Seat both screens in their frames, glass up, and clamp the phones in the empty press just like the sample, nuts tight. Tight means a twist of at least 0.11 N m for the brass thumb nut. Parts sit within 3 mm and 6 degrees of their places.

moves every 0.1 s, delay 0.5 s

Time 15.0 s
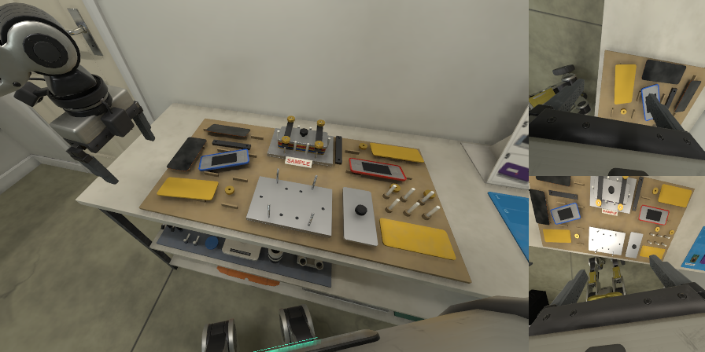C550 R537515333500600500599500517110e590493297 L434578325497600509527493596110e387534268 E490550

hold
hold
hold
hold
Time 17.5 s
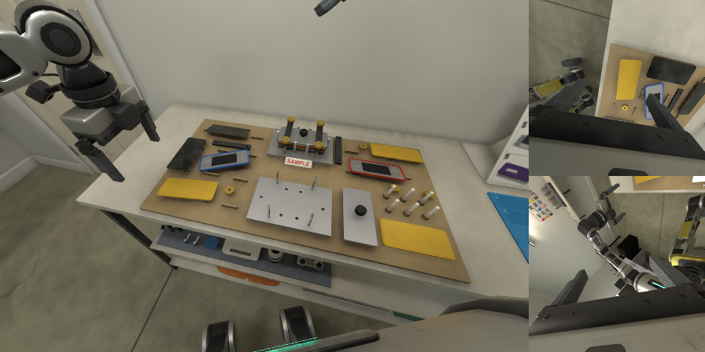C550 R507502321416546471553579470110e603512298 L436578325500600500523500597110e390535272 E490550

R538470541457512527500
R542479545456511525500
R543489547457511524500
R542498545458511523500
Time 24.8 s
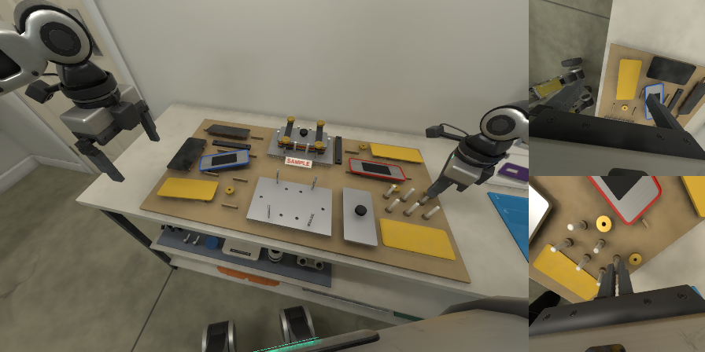C550 R609608324500600500569500573007e630533257 L436578325500600500523500597110e390535272 E490550

R440500502
R439500501e488506537
R439500501e483505541
R439500502e479505543
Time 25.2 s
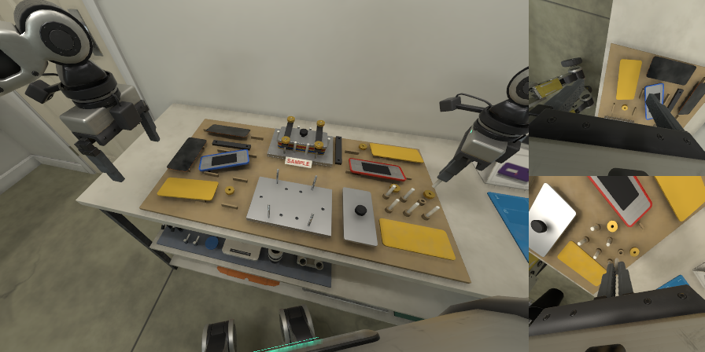C550 R604591324500600501569499573007e630532257 L436578325499600500523500597110e390535272 E490550

R439500502e473505545
R439499501
R440499501
R440500502
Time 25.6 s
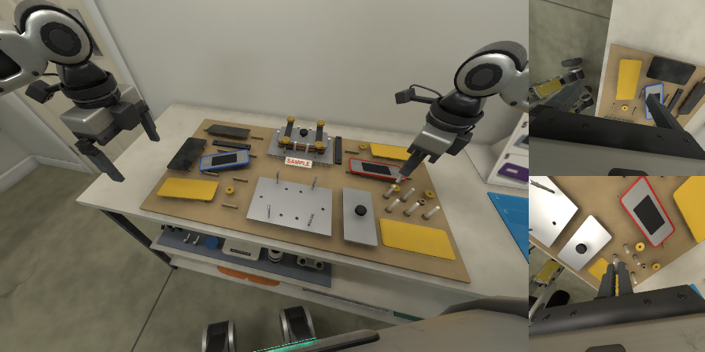C550 R579589325501600500569499573007e626536270 L436578325499600500523500597110e390535272 E490550

R439500502
R439499502e451501534
R439499502e449499529
R441500501e447499524
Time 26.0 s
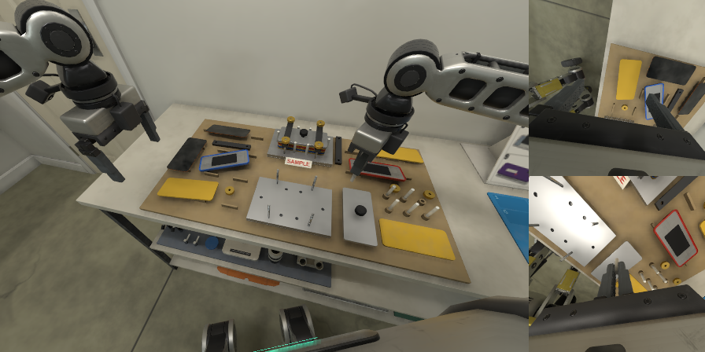C550 R551589325501600500569499573007e614538290 L436578325499600500523500597110e390535272 E490550

R450505501
R462511501
R479520501
R492526500
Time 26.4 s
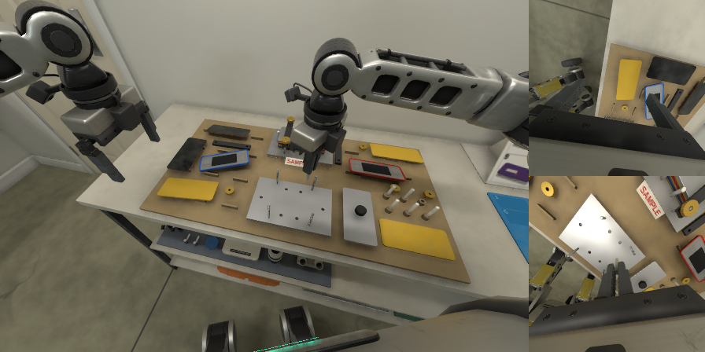C550 R525589326501600500569499573007e594540307 L436578325499600500523500597110e390535272 E490550

R498524500
R500518500
R500511500
R500506500
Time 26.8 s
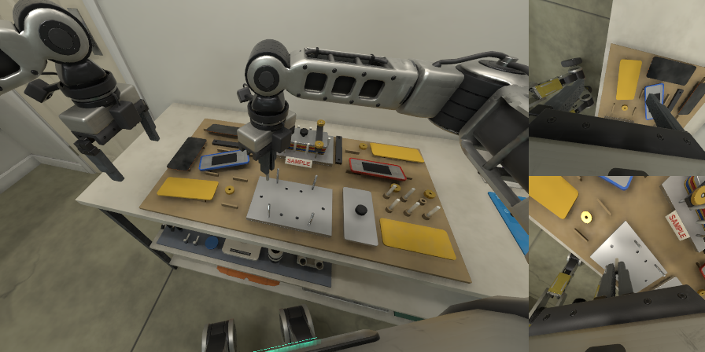C550 R502590327501600500569499573007e573540315 L436578325499600500523500597110e390535272 E490550

hold
hold
hold
hold
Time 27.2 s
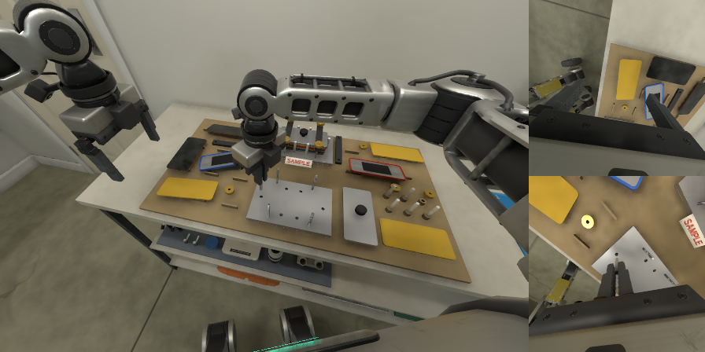C550 R500600327500600500569500573007e571545315 L436578325500600500523500597110e390535272 E490550

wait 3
R501506500
R501512500
R500513500
R500511500
R500510500
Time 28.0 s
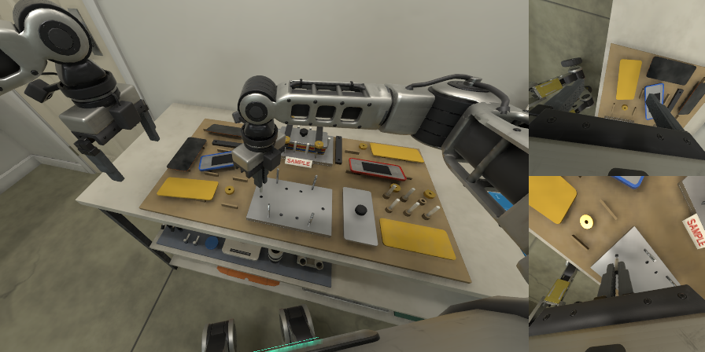C550 R500602327500600500569500573007e571546315 L436578325500600500523500597110e390535272 E490550

R500508500
R500508501
R500507501
R500503501500500500500
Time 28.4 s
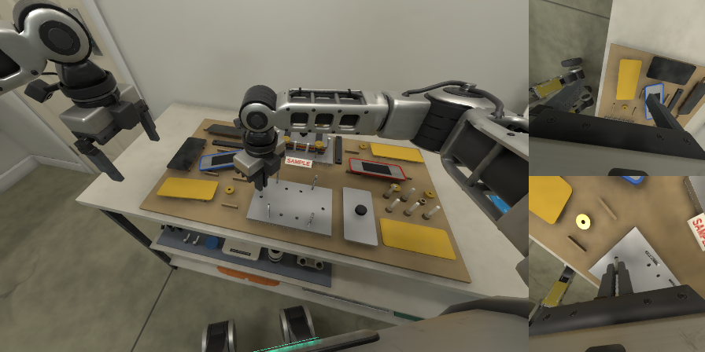C550 R500606327500600500569500573007e571548315 L436578325500600500523500597110e390535272 E490550

hold
hold
R500501501500500500514
R500501501500500500508
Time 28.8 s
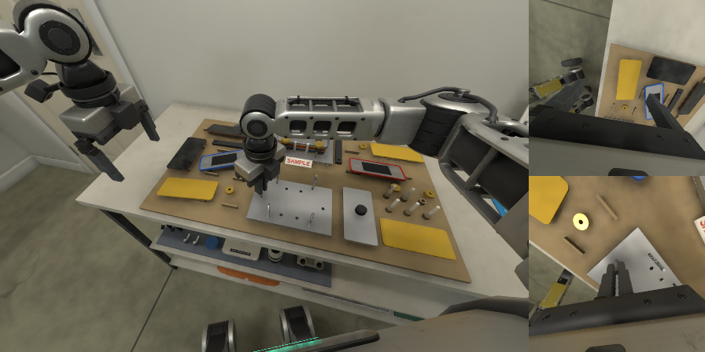C550 R500609327500600500569500573007e571550314 L436578325500600500523500597110e390535272 E490550

hold
R500500499
hold
hold
hold
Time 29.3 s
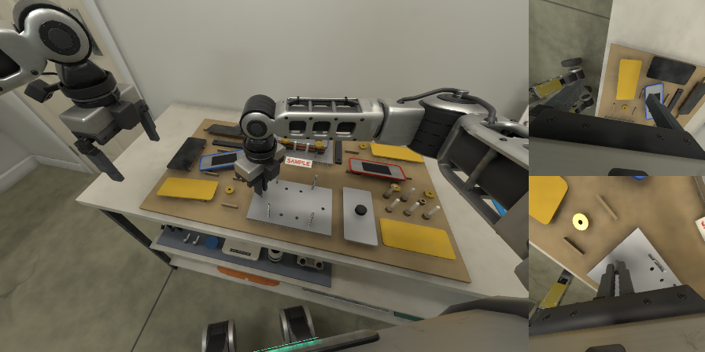C550 R500610327500600500569500573020e571550314 L436578325500600500523500597110e390535272 E490550

R500492500
R501482500
R502468500e502482503
R506459500500500500503
R525468498
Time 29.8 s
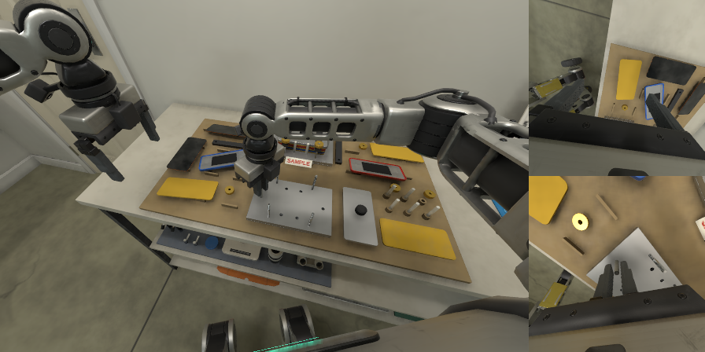C550 R500610327500600500568500573015e571550314 L436578325500600500523500597110e390535272 E490550

R546484496
R558496495
R561502495
R562505494e555495467
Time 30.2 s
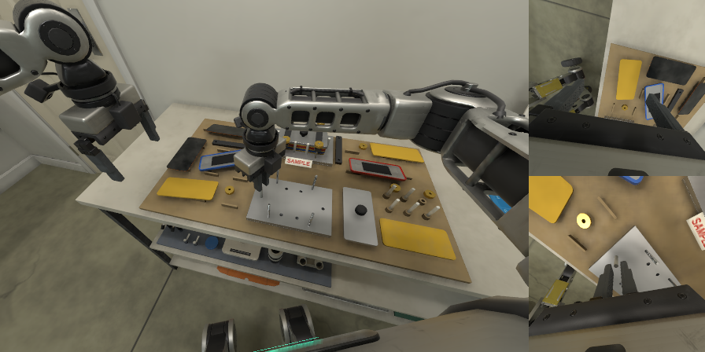C550 R501602327500600500569500573015e572546315 L436578325500600500523500597110e390535272 E490550

R563505494
R563504495
R562504495
R562505495
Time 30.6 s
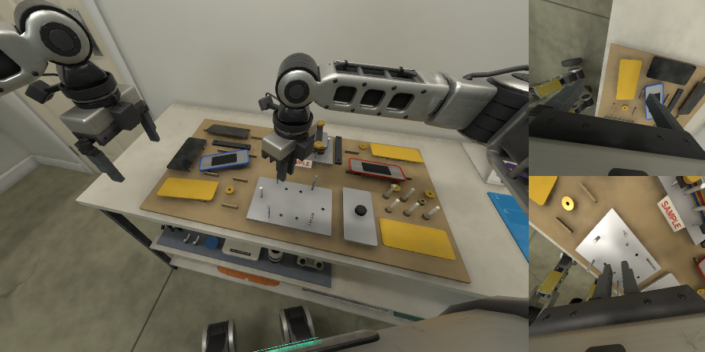C550 R515593326500600500569500573018e588542310 L436578325500600500523500597110e389535272 E490550

R562504495
R562504495
R562504495
R559504495
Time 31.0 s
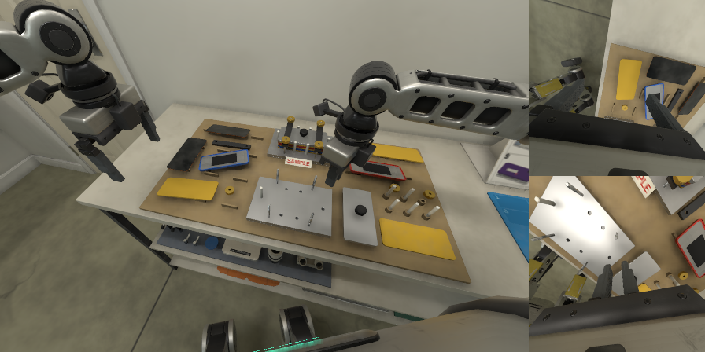C550 R542595323500600500568500573018e612540293 L436578325500600500523500597110e390535272 E490550

R554503495
R541503496
R527502498
R516501499
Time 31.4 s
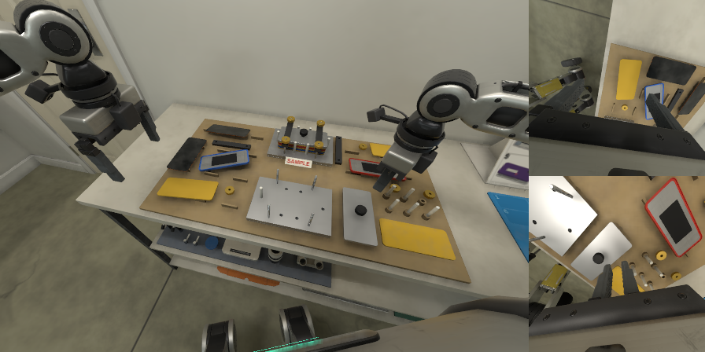C550 R573597321500600500568500573018e626536271 L436578325500600500523500597110e390535272 E490550

R509500499
R504500500
hold
hold
